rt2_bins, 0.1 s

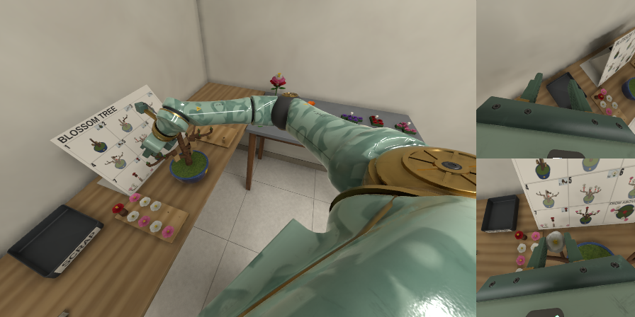R 626 -67 207, 53 43 -73, 62 -78 -1, 33. L 614 429 341, 71 -19 -67, -26 -97 0, 50. Base. Head -40 48. Camera 143 -50 591, 51 -43 -75, -64 -77 0

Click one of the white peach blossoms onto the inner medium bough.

0 128 128 128 128 128 128 181 128 128 128 128 128 128 139 128 128 128 128 128
